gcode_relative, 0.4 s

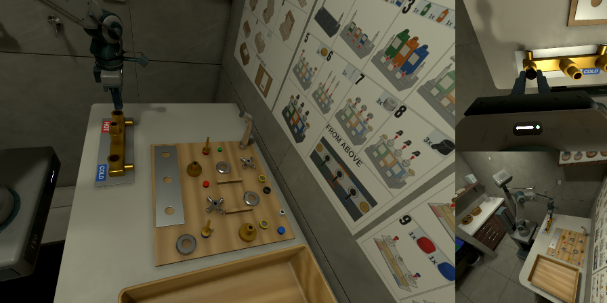R 366 272 984, 1 0 -100, 1 -100 0, 22. Base. Camera 447 -379 1432, 33 63 -70, 94 -28 19

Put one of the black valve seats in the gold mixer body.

G91 G1 X-2.4 Y4.7 Z-1.0 A0.0 B0.0 C0.0 S19.0
